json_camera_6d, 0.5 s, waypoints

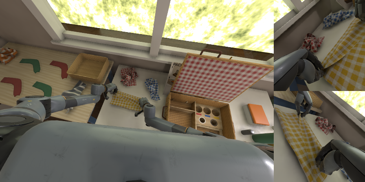R 42 126 863, 0 45 89, -22 -87 44, 0, tips 17 46 120, 24 56 123, 6 54 122, -13 40 60. L -204 12 917, 0 46 89, -62 69 -36, 0, tips 18 -42 122, 25 -58 125, 6 -56 124, -14 -42 56. Base. Head 6 63. Camera 1601, 0 -46 -89
{"right": {"position": [0.042, 0.126, 0.863], "rotation": [-0.976, 0.195, -0.099, -0.219, -0.871, 0.440], "gripper": 0.000, "thumb": [0.017, 0.046, 0.120], "index": [0.024, 0.056, 0.123], "middle": [0.006, 0.054, 0.122], "ring": [-0.013, 0.040, 0.060]}, "left": {"position": [-0.204, 0.012, 0.917], "rotation": [0.781, 0.553, -0.290, -0.624, 0.695, -0.357], "gripper": 0.000, "thumb": [0.018, -0.042, 0.122], "index": [0.025, -0.058, 0.125], "middle": [0.006, -0.056, 0.124], "ring": [-0.014, -0.042, 0.056]}, "base": [0.000, 0.000, 0.000], "head": [0.101, 1.098]}

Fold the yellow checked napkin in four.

{"right": {"position": [0.044, 0.129, 0.865], "rotation": [-0.975, 0.198, -0.101, -0.222, -0.866, 0.447], "gripper": 0.000, "thumb": [0.017, 0.038, 0.123], "index": [0.025, 0.057, 0.125], "middle": [0.006, 0.056, 0.125], "ring": [-0.013, 0.040, 0.067]}, "left": {"position": [-0.203, 0.012, 0.918], "rotation": [0.781, 0.553, -0.290, -0.624, 0.695, -0.358], "gripper": 0.000, "thumb": [0.019, -0.055, 0.116], "index": [0.024, -0.047, 0.121], "middle": [0.006, -0.048, 0.120], "ring": [-0.013, -0.042, 0.057]}, "base": [0.000, 0.000, 0.000], "head": [0.100, 1.098]}
